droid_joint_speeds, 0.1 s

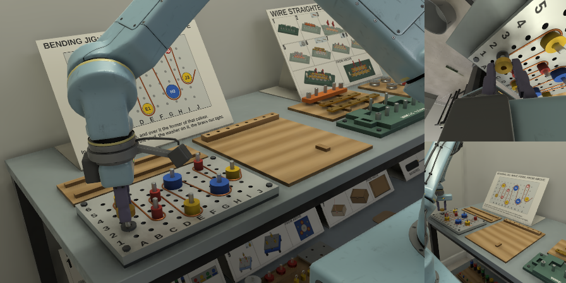R joints -26 41 40 103 -49 58 3, 360 408 58, -1 -1 -100, 90 -43 0, 27. Torso joints 458. Camera -156 589 368, 78 -51 -37, -57 -82 -6

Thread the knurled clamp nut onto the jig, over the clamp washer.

[-0.03, 0.05, -0.04, 0.02, -0.02, -0.07, 0.05, 1.00, 0.000]
